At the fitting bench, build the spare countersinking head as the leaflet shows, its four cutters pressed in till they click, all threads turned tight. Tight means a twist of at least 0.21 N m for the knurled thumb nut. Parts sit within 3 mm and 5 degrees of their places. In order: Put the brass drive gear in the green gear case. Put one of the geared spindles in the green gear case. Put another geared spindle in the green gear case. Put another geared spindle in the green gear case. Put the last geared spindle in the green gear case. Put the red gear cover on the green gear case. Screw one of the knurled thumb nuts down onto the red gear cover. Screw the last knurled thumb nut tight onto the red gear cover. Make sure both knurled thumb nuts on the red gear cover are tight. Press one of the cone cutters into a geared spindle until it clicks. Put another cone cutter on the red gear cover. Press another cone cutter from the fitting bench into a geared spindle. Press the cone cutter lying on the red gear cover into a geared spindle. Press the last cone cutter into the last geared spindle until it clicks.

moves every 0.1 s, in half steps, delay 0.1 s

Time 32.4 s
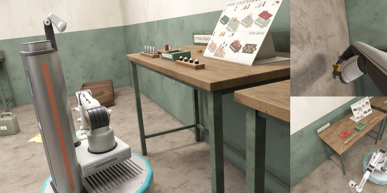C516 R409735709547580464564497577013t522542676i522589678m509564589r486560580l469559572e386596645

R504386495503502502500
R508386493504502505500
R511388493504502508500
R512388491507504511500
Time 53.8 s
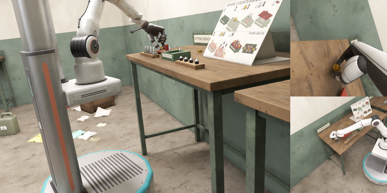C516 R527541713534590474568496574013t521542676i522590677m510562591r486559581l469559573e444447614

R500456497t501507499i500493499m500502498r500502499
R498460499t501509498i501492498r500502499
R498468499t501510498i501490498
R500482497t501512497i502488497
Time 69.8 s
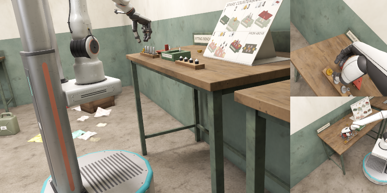C516 R494522685503600503580496560031t521540677i534592678m509593678r486557594l470555584e423429571

R498508499501504498500t500504499i500496499m500496499r500500498l500500499
R498508499501504498500t500502500i500500499m500499500r499500500l500500501
R497508498501506498500i500501500r499500500l500500501
R500508497501506498500r500500501l500500501
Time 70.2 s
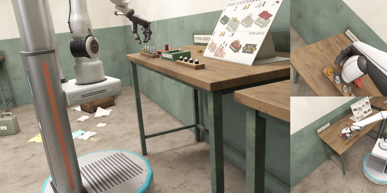C516 R494525685504600503582494557026t521542676i534590678m509590678r486557593l470555584e424429571

R500510497501506498500m500501500
R500512497
R500512497500504500500
R500514497
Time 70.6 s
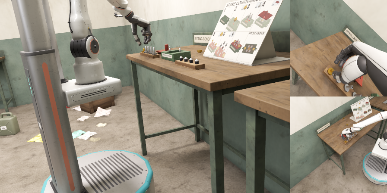C516 R494527685505600504584494554028t521542677i534591678m509591678r486557594l470555585e424429572

R500516497500502500500
R500514497
R498508499
hold
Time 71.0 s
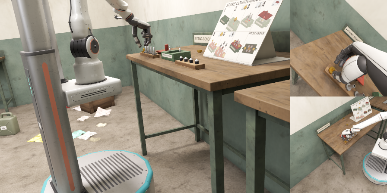C516 R494530684505600503585494553028t521542677i534591678m509591678r486557594l470555585e424429573

R501498498
hold
hold
hold
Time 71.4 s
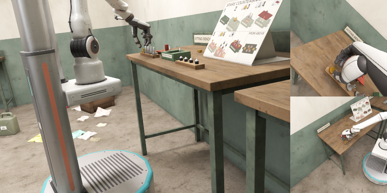C516 R494531685505600503585494553028t521542677i534591678m509591678r486557594l470555585e424429573

R498510499501500498500
R498524499
R498530499
R500524497
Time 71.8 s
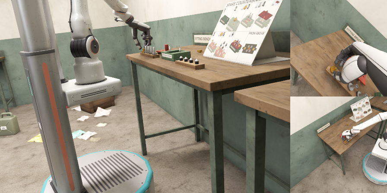C516 R493535685506600504585493553028t521542677i534591678m509591678r486557594l470555585e425429575

R500512497
hold
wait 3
Rt500505500i500494500m500495500
hold
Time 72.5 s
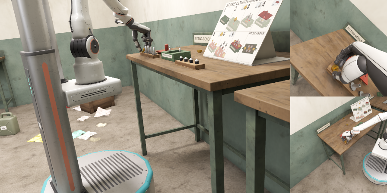C516 R493537685506600504584493553026t521543677i534590678m509590678r486557594l470555585e425429576

Rt500505500i500494500m500495500
Rt500504500i500494500m500495500
Rt500504500i500494500m500495500
Rt500504500i500494500m500495500
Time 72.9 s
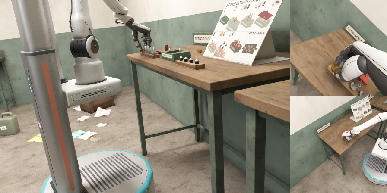C516 R493537685506600504584493553012t522549677i534582678m509583678r486557594l470555585e425429576

Rt500504500i500494500m500495500
Rt500505500i500493500m500495500
Rt499500500i499499499m500495500
Ri499500499m500498500
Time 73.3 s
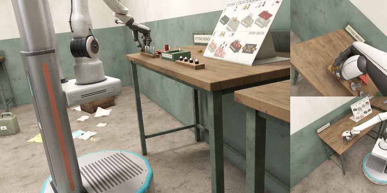C516 R493537685506600504584493553004t521552677i534577679m509578678r486557594l470555585e425429575

Rt500505498i499495498m500499499r500500499l501500499
Rt501510497i499493498m500498498r500500496l501501497
Rl501501496
Rr500500496l501501496
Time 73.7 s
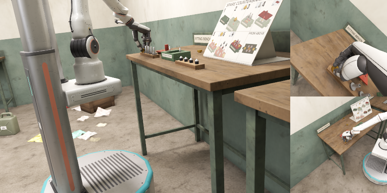C516 R493537685506600504584493553003t521552676i534577678m509577678r486557591l470556582e425429576

Rr500500496l501501496
Rm500497499r500500496
Rr500501496l500501497
Rr500501496l500501497
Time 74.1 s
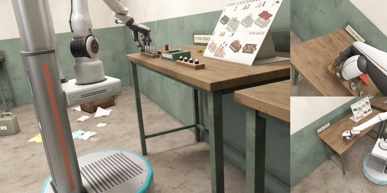C516 R493537685506600504584493553003t521552676i534577678m509577678r486557586l470557578e425429575

hold
R501488498r500501496l500501497
R501468498
R503440492
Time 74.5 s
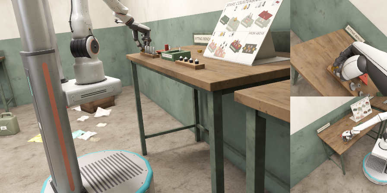C516 R494534685506600504585493553003t521552676i534576678m509577678r486558582l469559574e425429574

R506416482500502500500r499502498l500501499
R517422458500504500500t501509497l500501499
R533452427500506500500t502510497i498494498m499496498
R545478406500508500500t502511497i498493498r500502499
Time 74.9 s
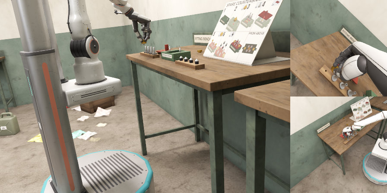C516 R498520676506600504586493551003t521553676i534577678m509577678r486560580l469560573e420429565

R548488398500508500500
R545490399497508500500
R548492395497508500500
R548492398498508499500
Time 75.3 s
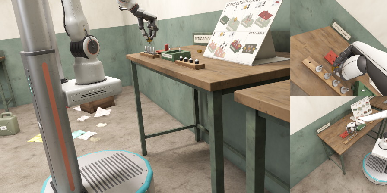C516 R508518654506600504589493546002t521553676i534576679m508577678r486561580l469560573e412430555

R548492398498508499500
R547490400497508500500
R548490398497510500500
R548490398498510499500
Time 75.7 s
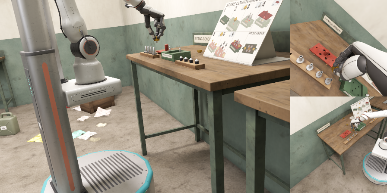C516 R518516633506600503591493540002t521553676i534576679m508577678r486561580l469560573e404431554

R547492397498510499500
R545492399497508500500
R548492398497508500500
R550494400497508498500
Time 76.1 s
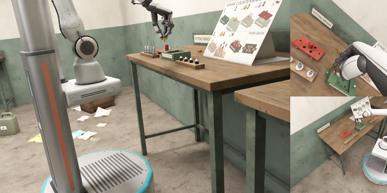C516 R529514610506600503594494534002t521553676i534576679m508577678r486561580l469560573e400431558

R548498398497510498500
R539522417497508500500
R526558447
R511576476497502500500
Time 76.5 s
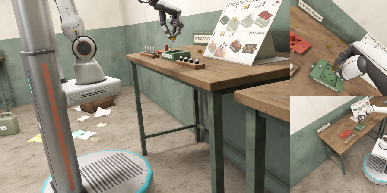C516 R537520593505600503595494530002t521553676i534576679m508577678r486561580l469560573e405430563

R502562491
R498538499
R499516502
hold
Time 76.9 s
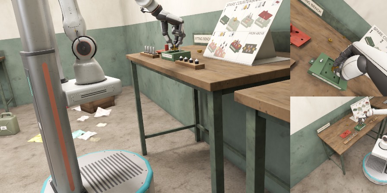C516 R537529592506600502595494529002t521553676i534576679m508577678r486561580l469560573e408430564

hold
hold
hold
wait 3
R500510503501502498500
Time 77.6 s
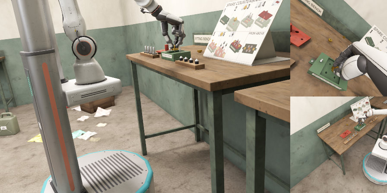C516 R537529592506600501595494529002t521553676i534576679m508577678r486561580l469560573e408430563

R499520504
R498526503
R498520499500500497500
R498512499
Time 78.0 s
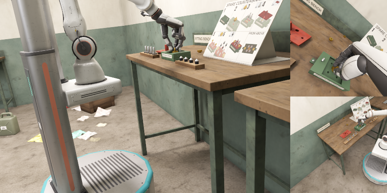C516 R537534593507600502596493529002t521553676i534576679m508577678r486561580l469560573e409430564

hold
hold
Rt501507498i499495498
Rt500502499i500498499m500499499
Rt500499500i500501500m500501500
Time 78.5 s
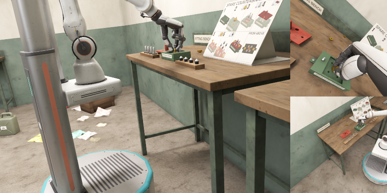C516 R537534593508600502595492529002t521553676i534576678m508577677r486561580l469560573e409430564

Rt500499500i500502500m500502500
R500502500t500499500i499502500m500502500
Rt500498500i500503500m500503500
Rt500494500i500507500m500507500r500499502l500499502
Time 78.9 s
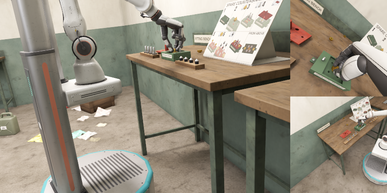C516 R537534593507600502595492529006t521551676i534578679m508579677r486561580l469560573e409430564

Rt501487500i500514500m500514501r500500505l500500504
Rt501486500i500511500m500514501r500499506l500498505
Rt500495500m500508501r500499504l501497508
Rt500502500i500501500m501500500r500496506l501497505
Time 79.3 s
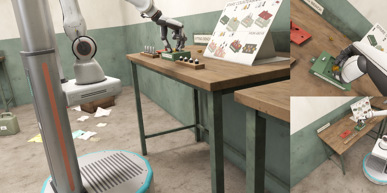C516 R537535593507600502596492529033t522538676i534591678m508593678r486560585l469558577e409430564

Rr500497507l501498504
Rm500498500r500498505l501500502
Rr500500503l501500502
Rr500500502l501500502
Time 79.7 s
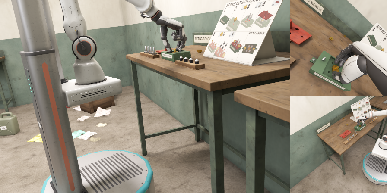C516 R537535593507600502596492529028t522542677i534592678m509592678r486557593l470556583e409430564

hold
R498496499l500500501
R498482499
R499466502
R490448513500496500500
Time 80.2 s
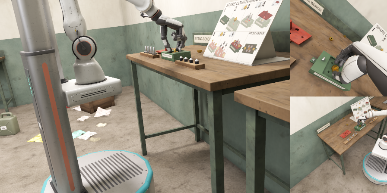C516 R537532593507600502596492529028t522542677i534592678m509592678r486557594l470556585e408430563

R479442527499490502500
R464460550499484502500
R449484572500478503500
R442498582500476503500
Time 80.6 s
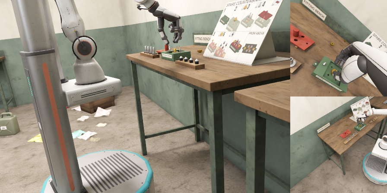C516 R531523601507600502593493537028t522542677i534591678m509592678r486557594l470556585e401431560

R442500579500476503500
R440500580500476503500
R443498580502476504500
R447500575501476506500
